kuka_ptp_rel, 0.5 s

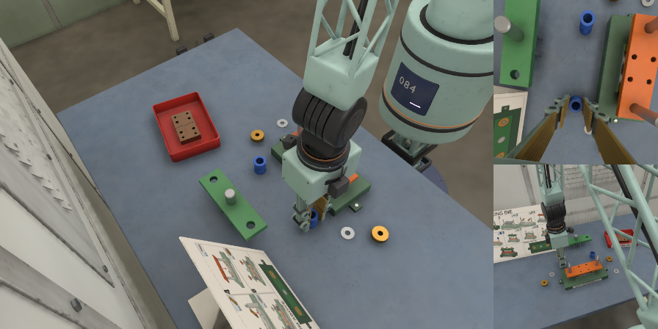R joints -11 44 128 0 8 -79, 613 116 35, 0 0 -100, -100 1 0, 34. Torso joints 220. Base. Camera 929 376 790, -31 -50 -81, -81 59 -6

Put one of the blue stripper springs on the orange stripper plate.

PTP_REL {A1 -0.09, A2 -1.17, A3 0.16, A4 -0.04, A5 0.99, A6 0.00}
GRIP(23.5)
